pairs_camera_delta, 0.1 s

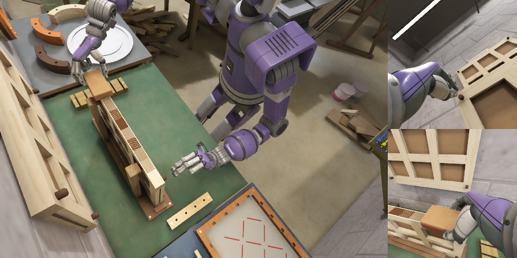R -341 -172 752, 16 83 53, -83 41 -39, 55, tips 15 13 124, 23 83 125, 6 83 125, -10 43 56. L -54 132 672, -81 45 -38, -13 48 86, 0, tips 16 -44 124, 24 -54 125, 6 -50 125, -10 -41 60. Base. Camera 927, 15 -50 -85

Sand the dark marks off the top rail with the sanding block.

R: position x=+3 y=+7 z=+1 rotation rx=+0.5 ry=+0.2 rz=+0.1 grip=-15 thumb thumb_x=+3 thumb_y=+47 thumb_z=-17 index index_x=-2 index_y=-27 index_z=-5 middle middle_x=-1 middle_y=-26 middle_z=-7 ring ring_x=+0 ring_y=+0 ring_z=+0 | L: position x=+0 y=+0 z=+0 rotation rx=-0.1 ry=+0.0 rz=+0.0 grip=+1 thumb thumb_x=+0 thumb_y=-3 thumb_z=-2 index index_x=-1 index_y=+2 index_z=-1 middle middle_x=+0 middle_y=+2 middle_z=-1 ring ring_x=+0 ring_y=+0 ring_z=+0 | base forward=+0 left=+0 turn_left=+0.0
